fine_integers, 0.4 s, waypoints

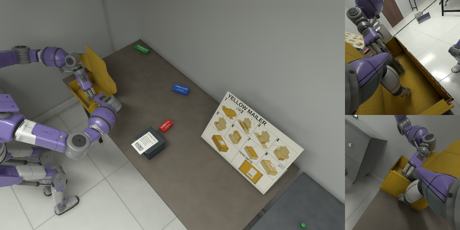R 491 -116 831, 0 27 -96, 0 96 27, 14, tips 16 41 122, 21 70 125, 4 71 124, -12 71 121. L 483 29 819, 1 4 -100, 7 100 4, 50, tips 15 -14 124, 21 -79 125, 4 -79 125, -13 -80 122. Base. Camera 206 -1082 2026, 38 45 -81, 76 -65 0
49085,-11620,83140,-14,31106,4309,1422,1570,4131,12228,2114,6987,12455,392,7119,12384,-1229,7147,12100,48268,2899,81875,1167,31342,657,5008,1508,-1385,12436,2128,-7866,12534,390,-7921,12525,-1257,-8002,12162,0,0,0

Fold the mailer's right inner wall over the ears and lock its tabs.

49134,-11212,83561,-25,31056,4619,8,1877,6791,10932,2054,5458,12042,430,6500,12252,-1231,6726,11993,48190,3211,80889,1150,31357,1073,5214,1497,-1430,12358,2077,-8182,12618,380,-8020,12540,-1243,-7962,12158,10,-7,-2
